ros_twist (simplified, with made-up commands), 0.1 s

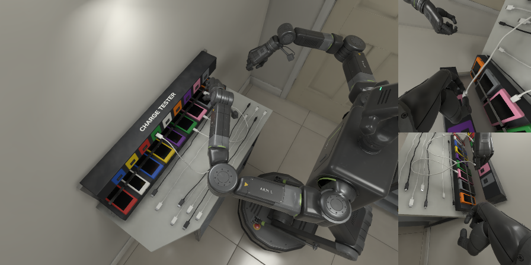R 521 -306 149, 16 -11 -98, 56 83 0, 5, tips 18 32 106, 18 62 108, 7 44 74, -10 41 66, -21 39 59. L 622 -25 178, 67 6 -74, -6 100 2, 5, tips 17 -32 106, 18 -59 108, 7 -45 62, -10 -43 56, -22 -42 51. Base. Camera 268 551 1049, 27 -39 -88, -83 -56 -1

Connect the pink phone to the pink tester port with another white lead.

right_twist: {linear: {x: 0.000, y: 0.000, z: 0.000}, angular: {x: 0.00, y: 0.00, z: 0.00}}
right_gripper: {position: 0.005}
right_thumb: {thumb_x: 0.000, thumb_y: 0.000, thumb_z: 0.000}
right_index: {index_x: 0.000, index_y: 0.000, index_z: 0.000}
right_middle: {middle_x: 0.000, middle_y: 0.000, middle_z: 0.000}
right_ring: {ring_x: 0.000, ring_y: 0.000, ring_z: 0.000}
right_little: {little_x: 0.000, little_y: 0.000, little_z: 0.000}
left_twist: {linear: {x: 0.068, y: 0.004, z: 0.017}, angular: {x: -0.01, y: 0.00, z: -0.13}}
left_gripper: {position: 0.000}
left_thumb: {thumb_x: 0.000, thumb_y: 0.000, thumb_z: 0.000}
left_index: {index_x: 0.000, index_y: 0.000, index_z: 0.000}
left_middle: {middle_x: 0.000, middle_y: 0.000, middle_z: 0.000}
left_ring: {ring_x: 0.000, ring_y: 0.000, ring_z: 0.000}
left_little: {little_x: 0.000, little_y: 0.000, little_z: 0.000}
cmd_vel: {linear: {x: 0.000, y: 0.000}, angular: {z: 0.00}}
